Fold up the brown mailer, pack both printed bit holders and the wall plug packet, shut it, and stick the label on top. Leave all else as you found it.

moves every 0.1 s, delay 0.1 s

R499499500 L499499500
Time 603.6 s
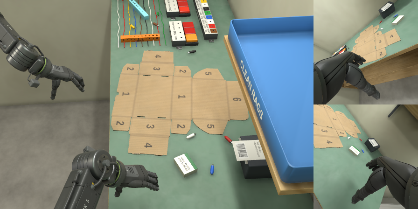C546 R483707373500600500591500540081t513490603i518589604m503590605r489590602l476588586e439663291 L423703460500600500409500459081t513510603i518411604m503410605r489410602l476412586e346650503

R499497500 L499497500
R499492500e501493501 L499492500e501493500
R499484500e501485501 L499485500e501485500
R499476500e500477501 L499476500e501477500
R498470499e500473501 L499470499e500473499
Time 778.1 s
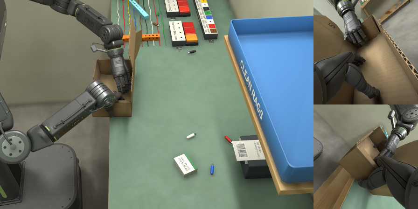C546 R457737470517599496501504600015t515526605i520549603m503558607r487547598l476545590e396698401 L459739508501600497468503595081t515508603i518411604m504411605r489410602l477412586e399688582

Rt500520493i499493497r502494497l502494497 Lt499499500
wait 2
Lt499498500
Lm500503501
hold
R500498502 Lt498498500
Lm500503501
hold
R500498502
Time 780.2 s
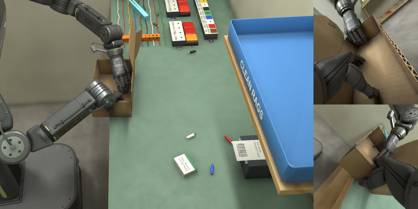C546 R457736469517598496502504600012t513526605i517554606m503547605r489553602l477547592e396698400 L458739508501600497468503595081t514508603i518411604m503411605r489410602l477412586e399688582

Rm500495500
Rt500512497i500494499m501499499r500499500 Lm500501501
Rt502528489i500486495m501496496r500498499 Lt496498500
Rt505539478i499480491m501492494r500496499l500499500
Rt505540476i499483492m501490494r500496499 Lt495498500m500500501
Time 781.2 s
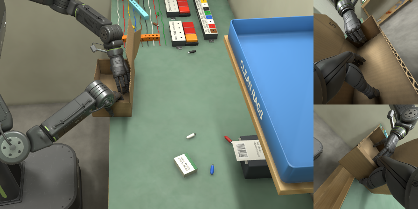C546 R457736469517598496502504600003t512530604i516545603m502546605r489548600l477546591e396698400 L458739508501600497468503595081t514508602i518411604m503411606r489410602l477412586e399688582

Rm502489494l501499500 Lm501499500
Lt494498500
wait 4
Lm501498501
Rt506536478i501487494l500499500
R500500503501500500500t505531484i501491496m503491495
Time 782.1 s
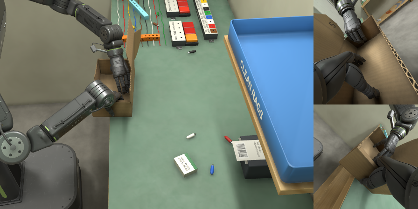C546 R457736469517598496502504600003t512530604i517545603m501546605r489547600l477546592e396698400 L458739508501600497468503595081t514508603i518411604m503411605r489410602l477412586e399688582

R500502502503500500500t504526488i500494497m502492496r500500501
R500504502504500500500t503523490i499496498m502493497r500501501 Lt493498500m501498500
R499507502504501500500t502521491i500497499
R499509502503501500500t502520492i500497499m501494497 Lm502498500
R499511502503500500500t502519493i500498499
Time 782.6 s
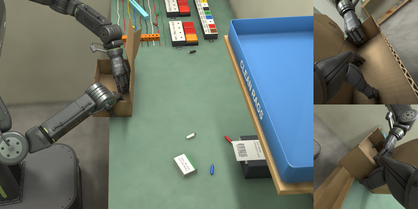C546 R457736469518598501502499600004t512529604i518546603m504546605r489548601l477547592e394698400 L458739508501600498468503595081t513508603i518411604m503410605r489410602l477412586e399688582

R500513502503500500500t503518494i500498500m500495498
R500514502504500501500t503517494i500499500
R500511502 Lm501500500
Ri499498499m500496499
hold
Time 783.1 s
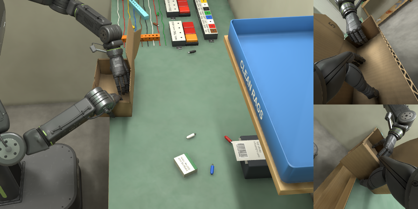C546 R457738469517598504502495600005t511528604i517546603m504545605r489548601l477547592e393699400 L458739508501600498468502595081t512508603i518411604m504409605r489410602l477412586e399688582

Rt503518494 Lm500501500
Lm500502501
hold
Rt503517494 Lt495498500
Lm500503501
hold
Lt496498500
Lm500503501
Lm500504501
hold
hold
Lm500505501
hold
Lt497498500
hold
Lm500506501
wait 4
Lm499507501
hold
hold
Lt498498500
hold
hold
hold
Lm500504502
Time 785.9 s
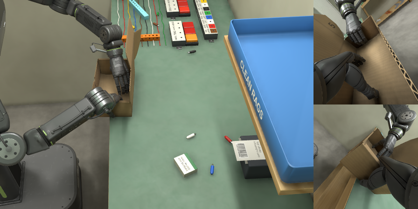C546 R457738469517598504502495600005t511528604i517546603m504545605r489548601l477547592e393699400 L458739508501600498468503595081t513508602i518411604m503412605r489410602l477412586e399688582

Lm500503502
hold
Lm500502501
hold
Lm500501501
Lt498498500
hold
Lt499498501m500500501
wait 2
Lm500499500
hold
Lm500498500
hold
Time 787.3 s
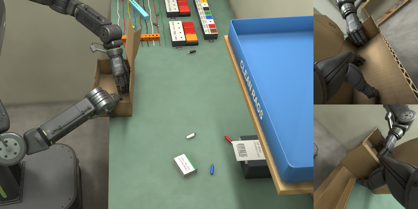C546 R457738469517598504502495600005t511528604i517546603m504545605r489548601l477547592e393699400 L458739508501600498468503595081t513507603i518411604m504412605r489410602l477412586e399688582

hold
Lt499499500m500497500
hold
hold
Lm500496500
hold
Lm500496500
Lm500496500
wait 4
Lm500499500
hold
Lm499500500
hold
Lm499501500
hold
Lm500501500
hold
Lm500502500
Lt500498500
Lm500502501
hold
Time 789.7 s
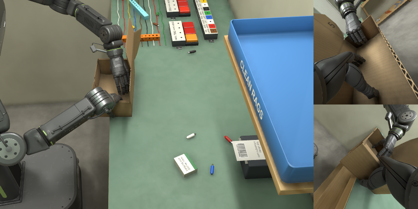C546 R457738469517598504502495600005t511528604i517546603m504545605r489548601l477547592e393699400 L458739508501600498468502595081t513508602i518411604m503409605r489410602l477412586e399688582

Lm500503501
Lm500503501
hold
Lm500504501
hold
Lm500504502
hold
Lm500505502
hold
hold
Lm499505501
Lm499506501
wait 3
Lm500506501
R500508501500500500500t504522492i500496499m500495498r500499500 L500503502
R500505501498500500500t505530486i500492496m500493496r500498500 L500489502m500507501
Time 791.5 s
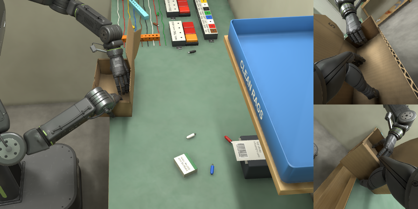C546 R457738469517598504502495600005t511528604i517545603m504545605r489548601l477547592e393699400 L458739508501600498469503595081t513508602i518411604m503409605r489410602l477412586e399688582

R501502501496501500500t505531486 L500473502498500500500
R501499502495501501500i500492496 L500454501494501499500t500501501m500503500
R502497504495501500500t505529486i500491496m501492496r501497499l500498499 L498442500489503497500t500503500m500496499
R507497508497499500500i500489495m501490495 L496435499482506495500t500504500m500495499
R513497513498497500500t504527487 L495438505479505494500
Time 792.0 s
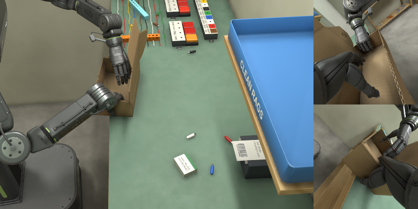C546 R458738470517599497503502600004t513531604i517548604m504547605r490547601l477546591e396699401 L458721508504599487471513595081t513509603i518411604m503412605r489410602l477412586e399684587

R518498516500496500500 L497456525483497495500m500498500
R519498518500496500500e524498518 L500477545490488498500
R520498518500496500500e525494516 L501491559494482499500
R520498518500496499500e524494517 L501496563496480500500
R520499518501496499500 L501496563496479500500
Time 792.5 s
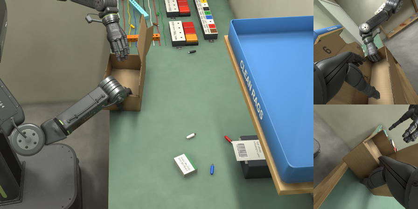C546 R467737477517599497497503600004t513531604i518547604m504547605r490547601l477545591e405698409 L458709524512595472459530586081t513511603i518411604m503410605r489410602l477412586e387683602

R520499518501496499500t502527486i499488494l501500500 L501497562497479500500e464488533
R520499517501496500500 L502496562497479500500
R520499517500496500500e522493521 L502497562497479500500
R520499517500497500500e523489518 L502497562497479500500
R520499517500497499500 L501497562497479500500
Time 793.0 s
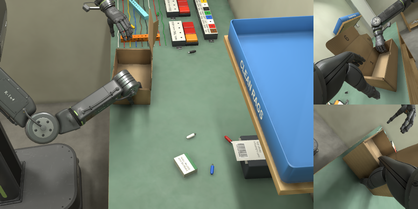C546 R475737485516599499491503600004t513531604i517547604m504547605r490547601l478546591e414696418 L459708551521594472434534567081t513511603i518411604m503410605r489410602l477412586e371678614

R520498516500497499500 L501496562497479500500
R520498517501496499500t501526487 L501496561497479500500
R520498517501496499500 L502496561497480500500
R518499515501496500500 L502496555498482500500
R511499510 L501497536499488500500
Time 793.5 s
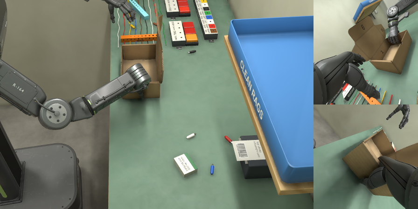C546 R484737493517599500486502599004t512531604i517547604m504547605r490547601l478546591e422692429 L460706578529593475418537543081t513511603i518411604m503410605r489410602l477412586e358671621

R505499504 L500498517
R500499500500500499500 L499499503500498500500
hold
hold
L499500499
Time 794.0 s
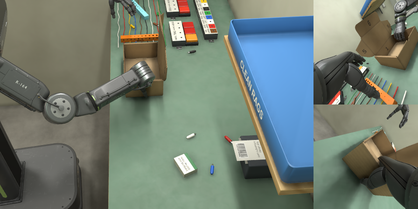C546 R486737494517599500485503599004t512531604i517547604m504547605r490547601l478546591e423691431 L460706582530592477415537538081t513511603i518411604m503410605r489410602l477412586e356670622

hold
hold
R499500498501500500500
R499500497
hold
hold
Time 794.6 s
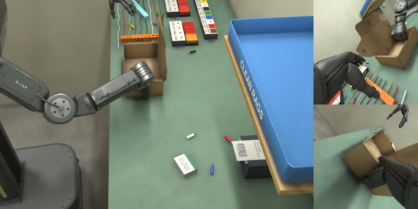C546 R486737494517599500485503599004t512531604i517547604m504547605r490547601l478546591e423692430 L460706582530592477415537538081t513511603i518411604m503410605r489410602l477412586e356670622

hold
R498499499
Rt500526488l502500500
hold
R499499499
hold
Rt501527487i499488495l499500500 Le500510496
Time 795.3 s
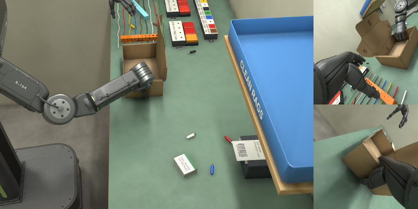C546 R486737494517599500485503599004t512531604i517547603m504547605r490547601l479546591e423692430 L460706582530592477415537538081t513511603i518411604m503410605r489410602l477412586e356670622

L499499498e499521492
Le499533486
Le499540482
Le500543477
Le503544473
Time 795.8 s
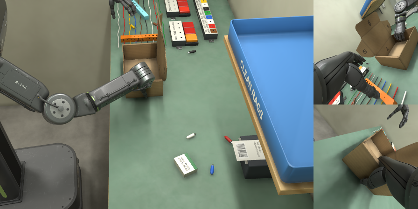C546 R486737494517599500485502599004t511531604i516547604m504547605r490547601l478546591e423692430 L460706582530592476416537538081t513511603i518411604m503410605r489410602l477412586e356682616

Le505545468
L499500500e507541467
Le506528475
hold
hold
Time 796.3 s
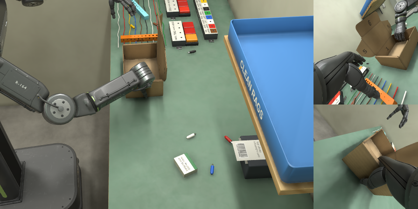C546 R486737494517599500485502599004t511531604i516547604m504547605r490547601l478546591e423692430 L460706582530592476415537538081t513511603i518411604m503410605r489410602l477412586e358697605

hold
hold
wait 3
B502502497
B508511487
B518523471
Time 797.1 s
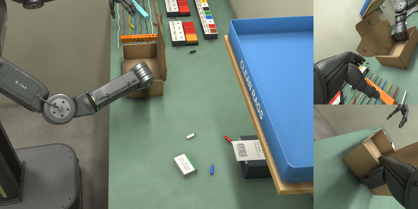C546 R486737493517599500485502599004t511531604i516547604m504547605r490547601l478546591e423692431 L461706582530592477416537539081t513511603i518411604m503410605r489410602l477412586e360697607

B528534456
B535541446
B538544442
B538544443
B533539450
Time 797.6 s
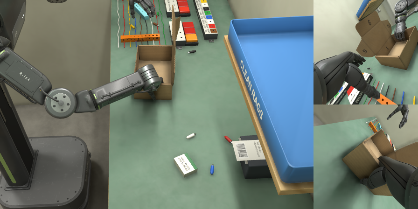C546 R497737489517599497502503600004t511531604i516547604m504547605r490547601l478546591e424691439 L488706581525592471423537553081t513511603i518411604m503410605r489410602l477412586e394697623

B525530461
B515518476
hold
hold
hold
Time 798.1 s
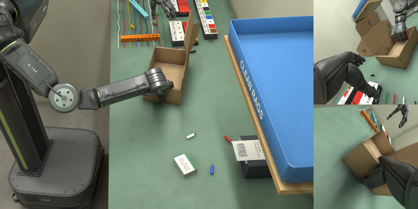C546 R503737486516599495512503599004t511531604i516547604m504547605r490547601l478546591e424692441 L502706578522592469429537560081t513511603i518411604m503410605r489410602l477412586e409697628

hold
hold
hold
hold
hold
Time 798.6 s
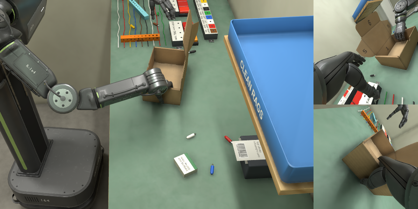C546 R502737486516599496512503599004t511531604i516547604m504547605r490547601l478546591e424692442 L502706578523592469429537560081t513511603i518411604m503410605r489410602l477412586e409697628

hold
L498499500
hold
hold
hold
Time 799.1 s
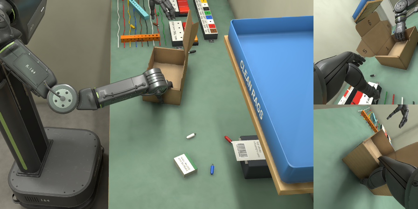C546 R502737486516599496512502599004t511531604i516547604m504547605r490547601l478546591e424692442 L502706578523592469429537560081t513511603i518411604m503410605r489410602l477412586e409697628

hold
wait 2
Rt501526487i501487494m500489494r500498499l499500500
hold
hold
Ri499489495l500499500
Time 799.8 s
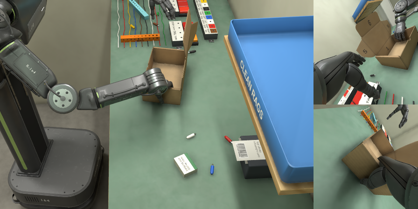C546 R502737486516599496512502599004t511530604i519547604m503547605r490547601l477547592e424692442 L502706578523592469429537560081t513511603i518411604m503410605r489410602l477412586e409697628

hold
hold
hold
hold
hold
Rt501526488i499488495l501499500
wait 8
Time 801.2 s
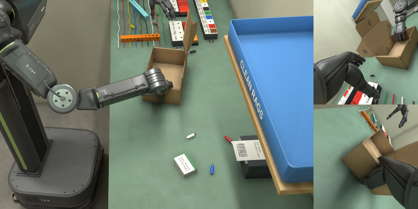C546 R502737486516599496512502599004t511530604i519547604m503546605r490547601l478546592e424692442 L502706578523592469429537560081t513511603i518411604m503410605r489410602l477412586e409697628

hold
hold
hold
Ri498488494r500499500l501498499
hold
hold
hold
Rr500498499l501500500
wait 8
Rl499500500
hold
hold
hold
hold
hold
hold
R499500500t501522491i500490496m501492496r500499500l500499500 L485501505501511496500t500493502i500506502m500502500r500502500l500502501
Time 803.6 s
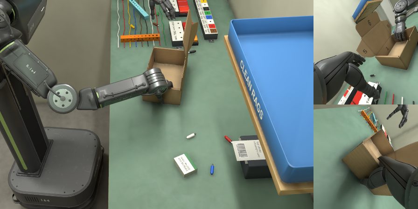C546 R502737486516599496512502599004t511530604i517547604m503546605r490547601l478546592e424692442 L502706578523592469429537560081t513511603i518411604m503410605r489410602l477412586e409697628

R499502500t500509498i500496499m500497499 L470504511503523492500t500487502i500513502m500508500r500507500l500506503
R498503500t500499500i500501500m500501500r500501500l500501500 L459506516504532489500t500485501i500515501m500512500r500511500l500508504
R498501500l500502500 L456506518504534488500m500512500r500511500
R498494499t500499500i500502500m500502500r500502500l500503500 L455508518504535488500t500497500i500503500m500506500r500510500l500506503e481492515
R499484499501501499500t500499500i500502500m500502500r500503500l500503500e501494493 L457511517505534489500t500498500i500501500m500505500r500504500l500502501e484483520
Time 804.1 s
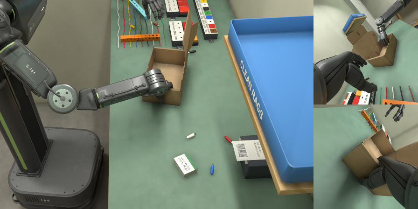C546 R502738486517599496512502599008t511528605i518548604m503548605r489548602l478547592e424692442 L489708582523591466459541582058t513495604i517426605m503423605r489422602l477420590e401694634

R498470499506504491500t500495499i500506500m500506499r500506500l500506500e489498481 L464521513508528492500r500503500l500504501e489479520
R497458499512508483500t501490500i500512501m500511500r500509500l499513500 L472532509511521495500m500503500e493484514
R496446497519509479500t501489500i500514501m500513500r500510500 L482541504513512498500l500502501e497494505
R496441496521507480500i500510501r500510501l500509500 L490542501514505500500
R497455497516503486500i500503500l500506500 L496531500
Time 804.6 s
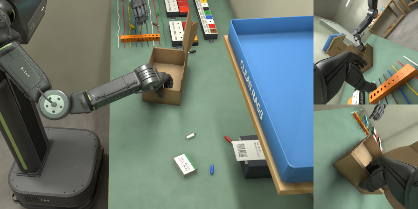C546 R502722486534594508519485597030t512518605i518561605m503560605r489558602l477560592e416693432 L476720587520594471492531595055t513494605i517427605m503427605r489426602l477424591e397689639

R499476499509501493500l500504500 L499516499506499501500
R499492500
hold
L499499500
hold
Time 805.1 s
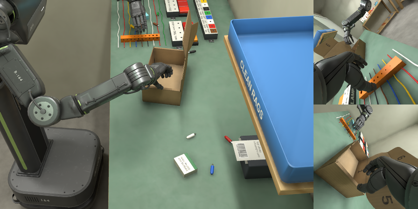C546 R502713486542589518519473594035t512516605i518563605m503563605r489563603l477565592e413693430 L476726587519596478492524597055t513494605i517427605m503427605r489426602l477425592e397690639

hold
L499506500t499496500i500505500m500505500r500504500l500505500
L500514500
L500520500t500496500m500505500r500505500
L500521500t500496500i500505500m500505500r500505500l500504500
L500520500t500496500i500505500m500505500r500505500l500505500
